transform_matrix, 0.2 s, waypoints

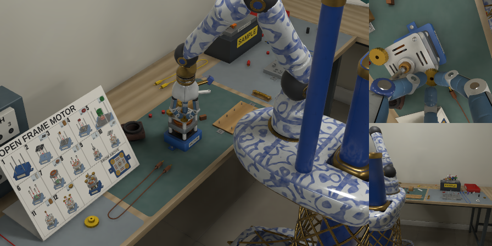R 392 137 151, 11 -10 -99, -56 82 -14, 13, tips 0 -14 147, 12 7 147, -12 8 146. Base. Camera -522 1297 1257, 49 -62 -61, -79 -62 0
matrix: -0.821 -0.561 0.105 0.392 -0.570 0.815 -0.103 0.137 -0.028 -0.144 -0.989 0.151; gripper: 0.013; thumb: 0.000 -0.014 0.147; index: 0.012 0.007 0.147; middle: -0.012 0.008 0.146
base: 0.000 0.000 0.000

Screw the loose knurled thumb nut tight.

matrix: -0.760 -0.641 0.109 0.392 -0.650 0.753 -0.103 0.137 -0.016 -0.149 -0.989 0.143; gripper: 0.012; thumb: 0.000 -0.014 0.146; middle: -0.013 0.008 0.146
